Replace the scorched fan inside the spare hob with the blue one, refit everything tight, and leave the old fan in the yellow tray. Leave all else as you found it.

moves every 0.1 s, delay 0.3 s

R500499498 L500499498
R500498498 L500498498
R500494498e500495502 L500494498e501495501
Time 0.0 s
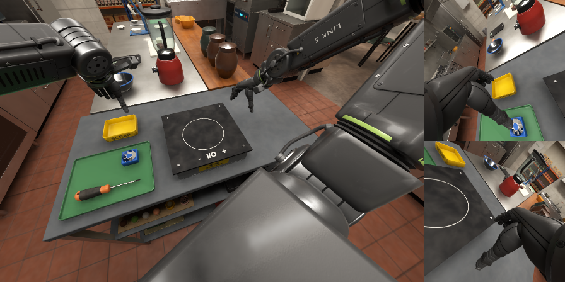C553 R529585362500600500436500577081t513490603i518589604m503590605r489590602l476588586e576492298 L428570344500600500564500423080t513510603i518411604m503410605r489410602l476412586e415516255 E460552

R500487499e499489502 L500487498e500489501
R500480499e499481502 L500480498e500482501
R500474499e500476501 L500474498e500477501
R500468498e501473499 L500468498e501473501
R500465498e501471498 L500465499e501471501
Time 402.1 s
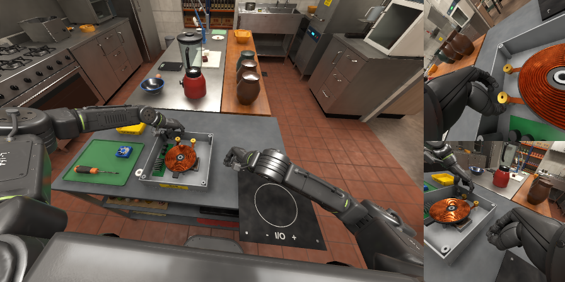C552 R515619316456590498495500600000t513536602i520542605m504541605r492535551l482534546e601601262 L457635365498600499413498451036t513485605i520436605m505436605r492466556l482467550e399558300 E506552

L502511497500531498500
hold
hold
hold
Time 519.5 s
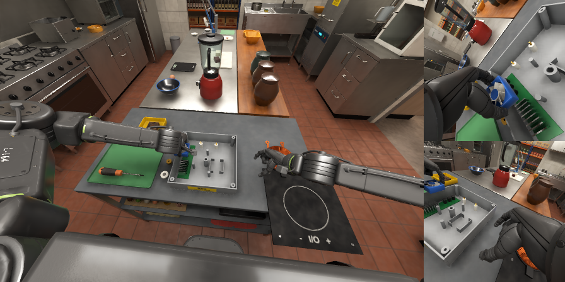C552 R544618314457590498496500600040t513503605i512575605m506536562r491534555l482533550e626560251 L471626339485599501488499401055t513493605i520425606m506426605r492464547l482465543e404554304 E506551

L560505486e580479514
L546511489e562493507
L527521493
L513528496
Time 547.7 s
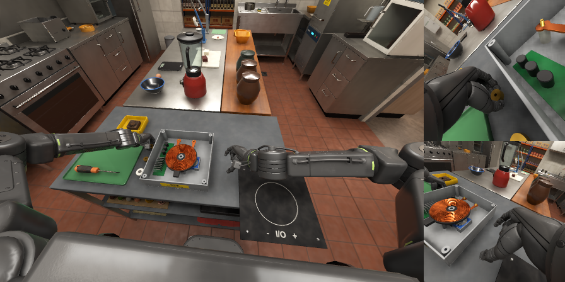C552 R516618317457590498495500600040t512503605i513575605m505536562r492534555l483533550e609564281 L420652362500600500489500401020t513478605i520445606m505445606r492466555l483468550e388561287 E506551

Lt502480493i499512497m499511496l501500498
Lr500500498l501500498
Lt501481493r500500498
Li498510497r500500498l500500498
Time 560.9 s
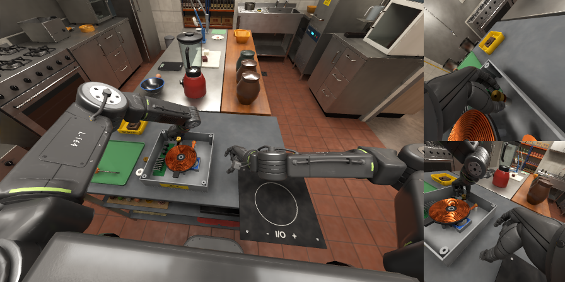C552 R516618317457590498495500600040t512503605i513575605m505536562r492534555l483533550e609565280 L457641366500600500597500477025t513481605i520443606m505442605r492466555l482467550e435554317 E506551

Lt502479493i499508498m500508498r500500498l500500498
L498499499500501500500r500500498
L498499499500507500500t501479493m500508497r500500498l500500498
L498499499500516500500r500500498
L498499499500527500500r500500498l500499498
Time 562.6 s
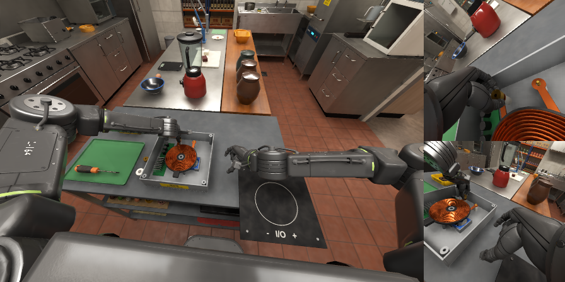C552 R516618317456590498495500600040t512503605i513575605m505536562r492534555l483533550e609565280 L458640366500600499511499401017t515477604i519447605m506447604r492465547l482465543e408555306 E506552

L499500500500542499500t495482493i499512496e501492501
L499500501501537499500e501501501
L499499502501537500500t497483494i498511497m499510496e498520497
L499499501501539500500
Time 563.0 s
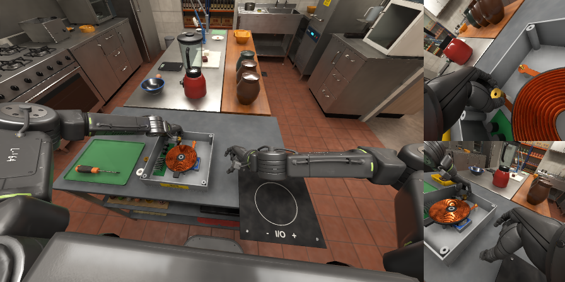C552 R516618318457590498495500600040t512503605i513575605m505536562r492534555l483533550e609565281 L458641365499600499456499410016t516474604i520445605m505445605r491464547l482465543e401556302 E506551

L498499501501544499500t498480493i498508498
L498499501500548498500
L499499501500551497500
L499499501500551497500
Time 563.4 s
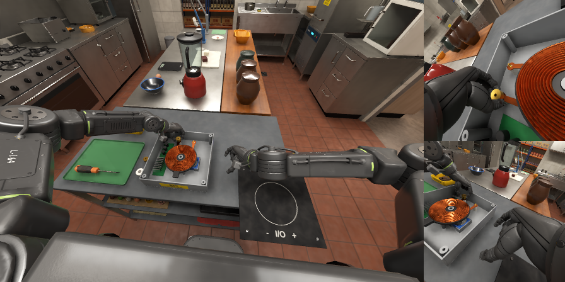C552 R516618318456590498495500600040t512503605i513575605m505536562r492534555l483533550e609565281 L457641366498600499423498436017t515476604i520447605m505446604r491464547l482465543e400558302 E506552

L499499501500547498500
L500499500500540498500t496481493i499510496e536508519
L500499500500530499500
hold
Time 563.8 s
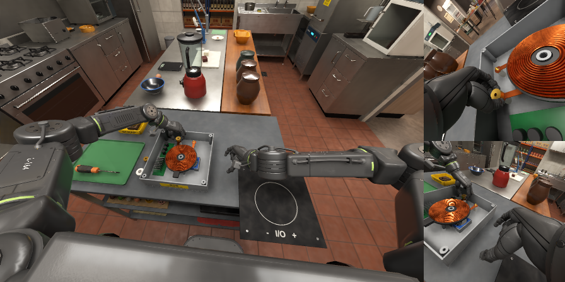C552 R516618318457590498495500600040t512503605i513575605m505536562r492534555l483533550e609565281 L457641366499600499401499484016t515475604i520446605m505446604r491464547l482465543e405569303 E506552

Lt498490497i499505499m500505498
L500498500501503500500t501500500i500500501m500501500
Lt500501500i500499500m500499500
L500499500t500501500i500498500m500499500
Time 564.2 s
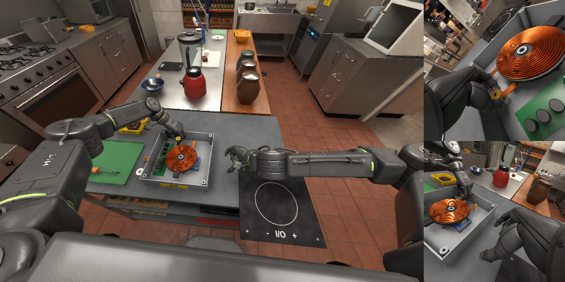C552 R516618318457590498495500600040t512503605i513575605m505536562r492534555l483533550e609565281 L458641365500600499402500521016t514475604i520446605m505446604r491464547l482465543e414571307 E506551

Lt499502500i499498500m500498500
Lt499502500i499497500m500497500
Lt498508500i499492500m500492500r500501503l500502502
Li500493500m500494500l500501502
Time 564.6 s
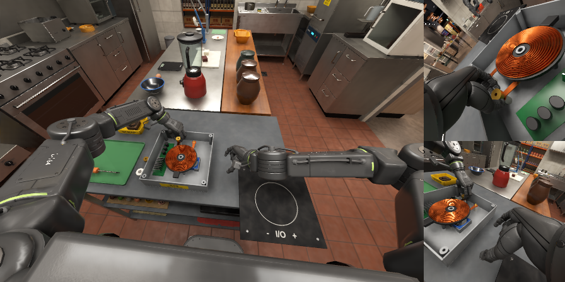C552 R516618317457590498495500600040t512503605i513575605m505536562r492534555l483533550e609565280 L458640365500600500403500523020t516477604i520444605m505444605r491464547l482465543e415571308 E506552

Li500495500r500502506l501502505
Lt499502500r500501503l501501503
L500496499500494500500
L500490499500484500500t499500500m500499501r500500502l500500501
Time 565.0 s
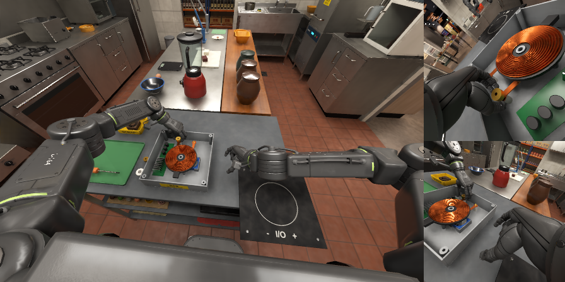C552 R516618317457590498495500600040t512503605i513575605m505536562r492534555l483533550e609565280 L458640366500600500403500523033t514483604i519437605m505438605r491465549l481466544e415571307 E506551

L500485499500469500500l500500501e470484487
L500482498500453500500e460476480
L500483497500444500500r500500502l500500501e462471481
L500486497500443499500l501500501e471468485
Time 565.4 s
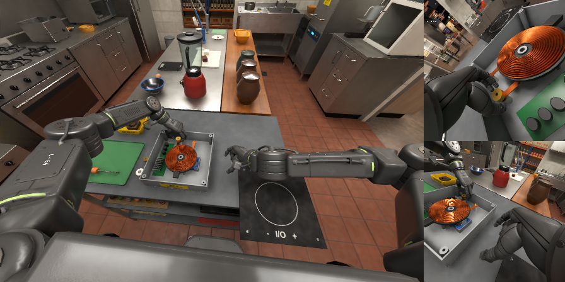C552 R516618317457590498495500600040t512503605i513575605m505536562r492534555l483533550e609565280 L457640366500600500402500517036t513485604i520436605m505437605r491466552l482467547e413570307 E506552

L502490497501446498500l501500501
L502493498501450498500r500500501l501500501e493464497
Re499499501 L503495497501454498500l500500501e496480498
L504497497500456497500e494504494
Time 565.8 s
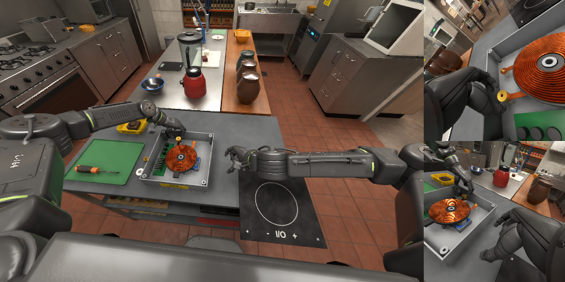C552 R516618317457590498495500600040t512503605i513575605m505536562r492534555l483533550e609565280 L457635366497600500407497464037t513485604i520436605m505436606r491466554l482467549e401561301 E506551

L503498498501453498500e496517495
L501498500502444499500
L500497502503435500500
L500497503503430500500e524518517
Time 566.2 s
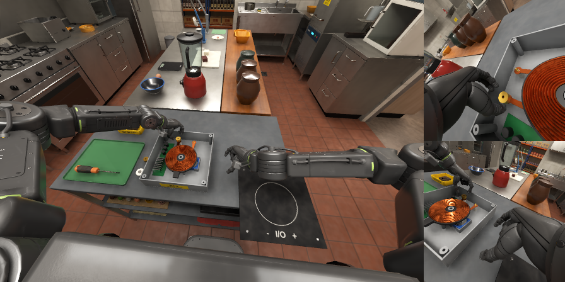C552 R516618317457590498495500600040t512503605i513575605m505536562r492534555l483533550e609565280 L457634365498600499438498422037t513485604i520436605m505436606r491466555l482467550e398554299 E506551

L500498502503428500500e534512524
L501501501502428501500e546500531
L501505499501429501500e559488536
L501510498500429502500e573474538
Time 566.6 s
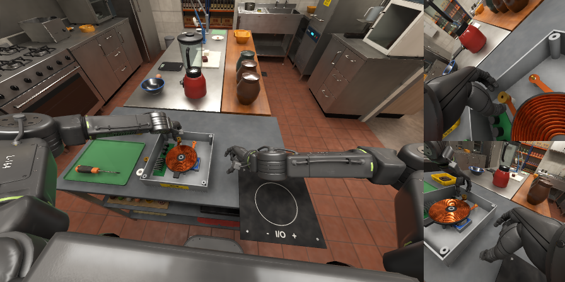C552 R516619317457590498495500600040t512503605i513575605m505536562r492534555l483533550e609565281 L458634365500600498498498400037t513485604i519436605m505436606r491466555l482467550e401561301 E506551

L500513499500434502500e576474533
L499513500501444503500e569482524
L499510501501458502500e551493514
L499506500501475501500e533497508
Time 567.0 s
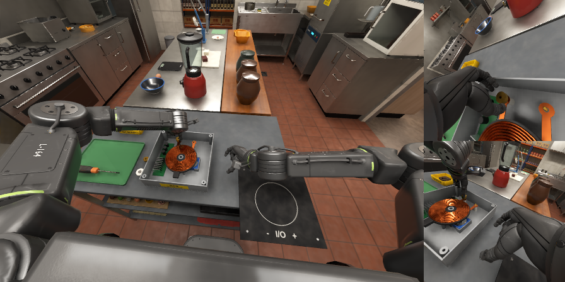C552 R516618317457590498495500600040t512503605i513575605m505536562r492534555l483533550e609565280 L458636365502600499569498428037t513485604i519436605m505436606r491466555l482467550e416559311 E506551

Le518499504
L499500499500495500500
hold
hold
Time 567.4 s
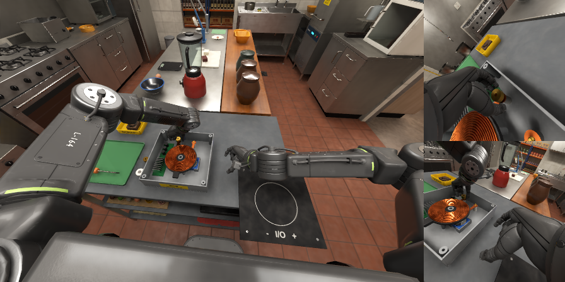C552 R516618317457590498495500600040t512503605i513575605m505536562r492534555l483533550e609565280 L458640365500600500596500472037t513485604i519436605m505436606r491466555l482467550e433554316 E506551

hold
Lt500495500i500505500m500506500
Lt500489500i500511500m501511500
Lt500497500i500501500m500502499
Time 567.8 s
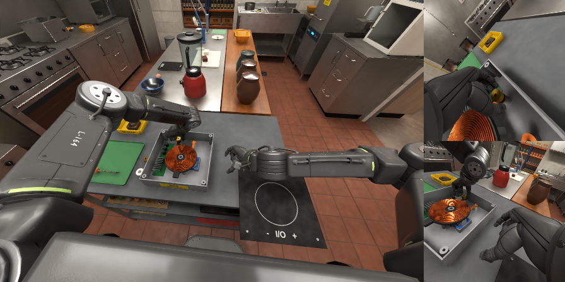C552 R516618317457590498495500600040t512503605i513575605m505536562r492534555l483533550e609565280 L458640365500600500597500476037t513485604i519436605m505436606r491466555l482467550e435553317 E506552

Lt501490498i500504499m500505498r500500499l500500499
Lt500498500i500504500m500501500r500501500l501500500
Lt500497500i500505500m500499500
Lt499503500i500504500r500500501
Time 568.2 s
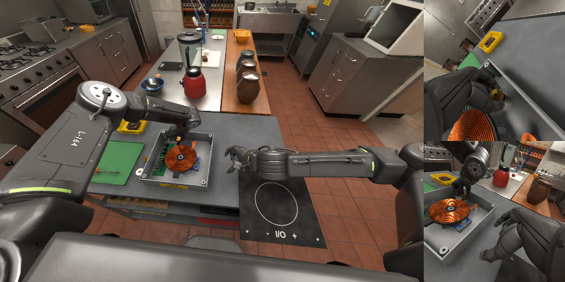C552 R516618317457590498495500600040t512503605i513575605m505536562r492534555l483533550e609565280 L458640365500600500597500476024t513479605i520442605m505442605r491466555l482467550e435553317 E506552

Lt500495499i500502499m500503499
Lt501486496i499506498m500508498r500500498l500500498
Lt501484496i499507498m500509498
L500499499500504500500t501488497i499506499m500505499
